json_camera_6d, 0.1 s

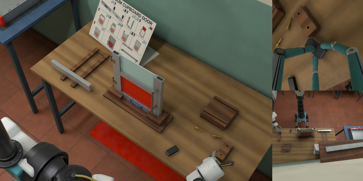R 340 336 1663, 19 12 98, -29 96 -6, 22, tips 0 -15 200, 19 4 202, -17 3 201. Base. Camera 1569, 0 -61 -79
{"arm": {"position": [0.340, 0.336, 1.663], "rotation": [0.939, 0.270, -0.213, -0.288, 0.956, -0.059], "gripper": 0.022, "thumb": [0.000, -0.015, 0.200], "index": [0.019, 0.004, 0.202], "middle": [-0.017, 0.003, 0.201]}, "base": [0.000, 0.000, 0.000]}

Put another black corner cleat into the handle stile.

{"arm": {"position": [0.331, 0.301, 1.627], "rotation": [0.862, 0.454, -0.225, -0.465, 0.885, 0.003], "gripper": 0.007, "thumb": [0.000, -0.015, 0.200], "index": [-0.005, 0.000, 0.195], "middle": [0.006, 0.000, 0.194]}, "base": [0.000, 0.000, 0.000]}
